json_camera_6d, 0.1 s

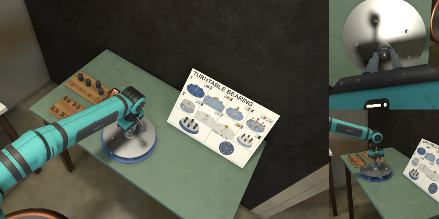R -154 94 1118, -14 58 80, -63 57 -52, 33. Camera 1847, 14 -58 -81
{"arm": {"position": [-0.154, 0.094, 1.118], "rotation": [0.763, 0.581, -0.284, -0.631, 0.575, -0.521], "gripper": 0.033}}

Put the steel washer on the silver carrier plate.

{"arm": {"position": [-0.154, 0.095, 1.118], "rotation": [0.763, 0.580, -0.285, -0.632, 0.575, -0.520], "gripper": 0.001}}
